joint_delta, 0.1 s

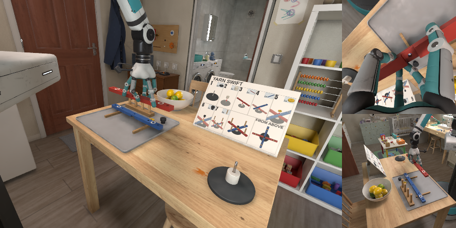R joints -43 33 111 1 36 2, 422 339 940, 0 0 -100, 76 65 0, 25, tips 0 -24 146, 89 -29 145, 10 16 146, -11 16 145, -100 -32 140. Torso joints 754. Base. Camera 394 -360 1175, 21 89 -40, 98 -19 8

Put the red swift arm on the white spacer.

R561500500495500443485t500525484i500500500m498478488r501481491l500500500
